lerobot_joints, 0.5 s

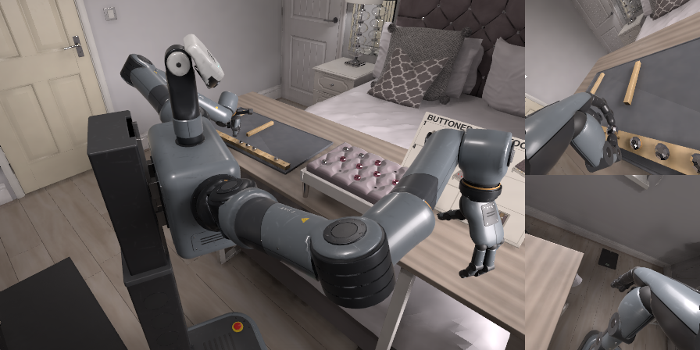R joints 102 100 -90 111 101 -96 120, 514 -393 244, 2 45 -89, 0 -89 -45, 96, tips 17 -13 122, 29 102 125, 6 107 124, -18 107 121. L joints 73 134 -113 131 42 -53 105, 344 600 63, 0 1 -100, -37 -93 -1, 5, tips 17 -32 107, 25 -63 108, 6 -44 68, -13 -41 61. Torso joints 622. Base. Camera -56 -713 767, 31 77 -56, 92 -38 -2
{"right_j1.pos": 101.7, "right_j2.pos": 99.6, "right_j3.pos": -90.4, "right_j4.pos": 110.8, "right_j5.pos": 101.2, "right_j6.pos": -96.1, "right_j7.pos": 120.4, "right_grip.pos": 100, "right_thumb_x.pos": 17.3, "right_thumb_y.pos": -13.1, "right_thumb_z.pos": 121.8, "right_index_x.pos": 28.6, "right_index_y.pos": 101.9, "right_index_z.pos": 124.8, "right_middle_x.pos": 5.6, "right_middle_y.pos": 106.8, "right_middle_z.pos": 124.4, "right_ring_x.pos": -18.0, "right_ring_y.pos": 106.9, "right_ring_z.pos": 120.7, "left_j1.pos": 72.7, "left_j2.pos": 133.7, "left_j3.pos": -112.9, "left_j4.pos": 130.6, "left_j5.pos": 41.6, "left_j6.pos": -53.1, "left_j7.pos": 105.3, "left_grip.pos": 6, "left_thumb_x.pos": 17.2, "left_thumb_y.pos": -31.6, "left_thumb_z.pos": 106.7, "left_index_x.pos": 25.5, "left_index_y.pos": -63.2, "left_index_z.pos": 108.4, "left_middle_x.pos": 5.6, "left_middle_y.pos": -43.8, "left_middle_z.pos": 68.3, "left_ring_x.pos": -13.3, "left_ring_y.pos": -40.5, "left_ring_z.pos": 60.7, "t1.pos": 621.6, "forward.pos": 0.0, "left.pos": 0.0, "turn_left.pos": 0.0}

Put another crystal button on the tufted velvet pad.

{"right_j1.pos": 101.8, "right_j2.pos": 99.6, "right_j3.pos": -90.4, "right_j4.pos": 110.8, "right_j5.pos": 101.2, "right_j6.pos": -96.1, "right_j7.pos": 120.4, "right_grip.pos": 100, "right_thumb_x.pos": 17.0, "right_thumb_y.pos": -12.6, "right_thumb_z.pos": 121.7, "right_index_x.pos": 29.2, "right_index_y.pos": 105.1, "right_index_z.pos": 122.9, "right_middle_x.pos": 5.6, "right_middle_y.pos": 106.8, "right_middle_z.pos": 124.4, "right_ring_x.pos": -17.5, "right_ring_y.pos": 106.9, "right_ring_z.pos": 120.7, "left_j1.pos": 77.0, "left_j2.pos": 126.5, "left_j3.pos": -103.0, "left_j4.pos": 137.6, "left_j5.pos": 48.3, "left_j6.pos": -64.6, "left_j7.pos": 103.8, "left_grip.pos": 0, "left_thumb_x.pos": 18.4, "left_thumb_y.pos": -37.4, "left_thumb_z.pos": 104.6, "left_index_x.pos": 25.5, "left_index_y.pos": -56.3, "left_index_z.pos": 105.3, "left_middle_x.pos": 5.6, "left_middle_y.pos": -44.8, "left_middle_z.pos": 63.3, "left_ring_x.pos": -13.3, "left_ring_y.pos": -41.5, "left_ring_z.pos": 57.6, "t1.pos": 621.5, "forward.pos": 0.0, "left.pos": 0.0, "turn_left.pos": 0.0}
